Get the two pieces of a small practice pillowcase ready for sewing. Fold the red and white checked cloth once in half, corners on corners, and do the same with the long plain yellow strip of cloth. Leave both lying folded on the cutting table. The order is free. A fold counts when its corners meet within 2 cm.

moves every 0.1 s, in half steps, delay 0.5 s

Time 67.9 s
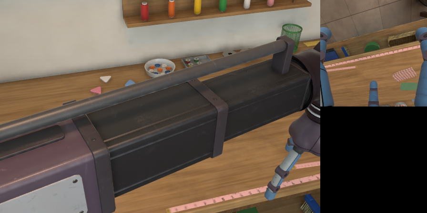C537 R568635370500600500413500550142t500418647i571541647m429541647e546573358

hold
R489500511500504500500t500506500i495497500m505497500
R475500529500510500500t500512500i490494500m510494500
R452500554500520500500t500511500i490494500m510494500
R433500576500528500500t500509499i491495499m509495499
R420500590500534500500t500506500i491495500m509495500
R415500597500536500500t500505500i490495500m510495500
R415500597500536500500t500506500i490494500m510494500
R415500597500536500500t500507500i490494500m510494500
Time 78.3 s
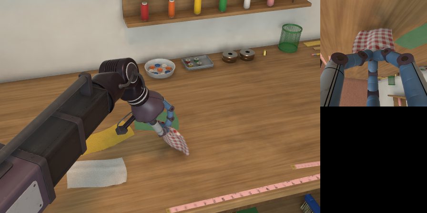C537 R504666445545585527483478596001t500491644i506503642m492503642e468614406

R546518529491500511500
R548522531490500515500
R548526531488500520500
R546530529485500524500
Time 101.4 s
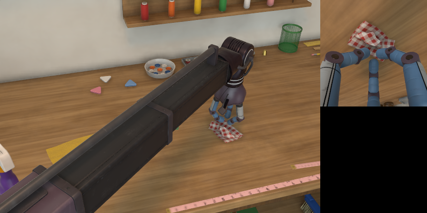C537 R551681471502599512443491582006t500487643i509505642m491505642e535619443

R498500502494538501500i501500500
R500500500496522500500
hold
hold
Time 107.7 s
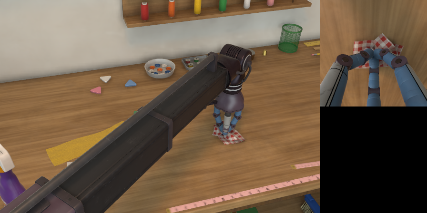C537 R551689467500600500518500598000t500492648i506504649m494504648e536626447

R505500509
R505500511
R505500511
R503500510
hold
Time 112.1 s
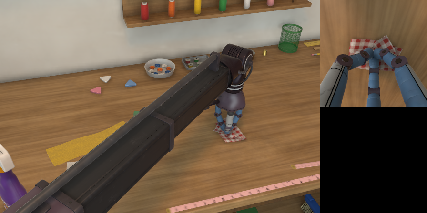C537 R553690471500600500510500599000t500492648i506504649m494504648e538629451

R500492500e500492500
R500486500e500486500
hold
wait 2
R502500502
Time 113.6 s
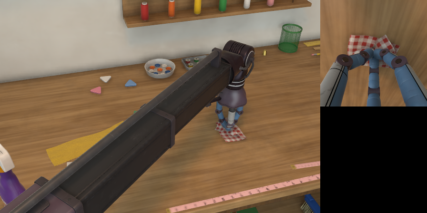C537 R554688473500600500508500600000t500492648i506504649m494504648e539627453

R498500498491500507500
R498498496485500512500
R496496496482500514500
R495492495478500519500
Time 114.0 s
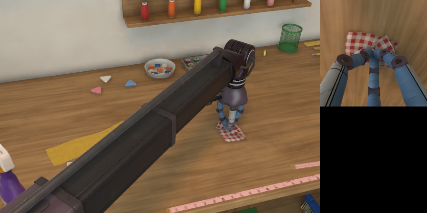C537 R555688474500600500508500600000t500492648i506504649m494504648e540627454

R497490494478500519500
R497490494482500516500
R498492496487500512500
R498494498493500507500
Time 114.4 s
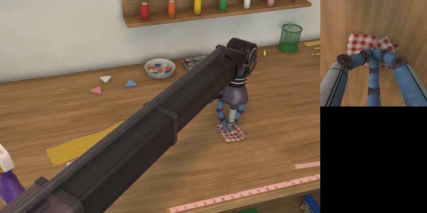C537 R554688473495600494508507599000t500492648i506504649m494505648e542627456

R500498500496500502500
hold
hold
hold
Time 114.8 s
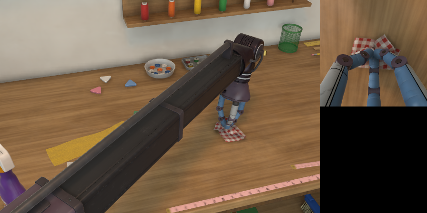C537 R553686472484597482507520598000t500492648i506504649m494505648e548627463

R500508500e500508500
R500518500e500518500
R500524500e500524500
R500516500e500516500
hold
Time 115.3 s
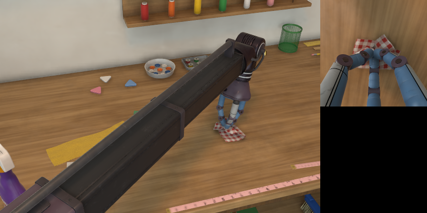C537 R553686472482596479506522597000t500492648i506504649m494505648e549627465

hold
R500500500
hold
R502500504
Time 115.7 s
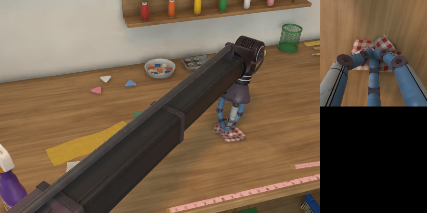C537 R553689472482596479506522597000t500492648i506504649m494505648e549629465

R504500504
R504502504
hold
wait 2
R500500504497500494500
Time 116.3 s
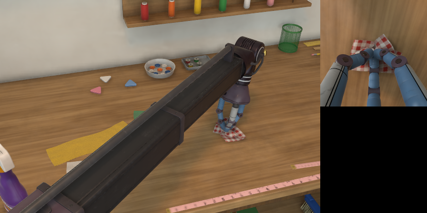C537 R553689472482596479506522597000t500492648i506504649m495505648e549630465

R503502508496498486500
R503502512493496477500
R504500514493496471500
R504498514493496473500
R503496512493498479500
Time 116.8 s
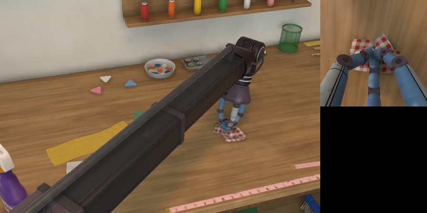C537 R553689472482596479506522597000t500492648i506504649m494505648e550630465

hold
hold
R500498500500500498500
hold
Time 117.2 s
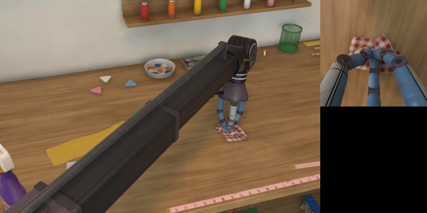C537 R554690474494597475507525597000t500492648i506504649m495505648e544630469

hold
hold
R500496500
R500484500e500484500
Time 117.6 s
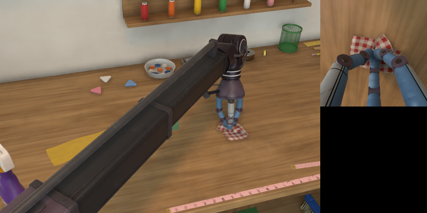C537 R555689475504596472509527596000t500492648i506504649m495505648e539630472

R500468500e500468500
R500454500e500456500
R500454500e500454500
R500466500e500466500
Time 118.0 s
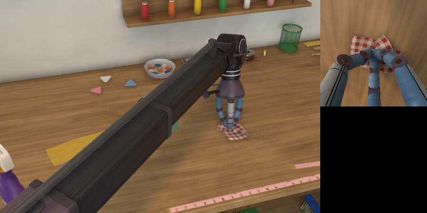C537 R555689475504596472509527596000t500492648i506504649m495505648e539630472

R500484500
hold
hold
hold
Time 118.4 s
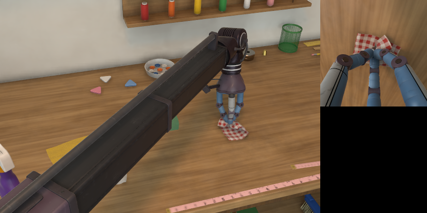C537 R555683475504596472509527596000t500492648i506504649m495505648e539625472

hold
R500502498506508499500
R502504496512516499500
R503508492520526500500
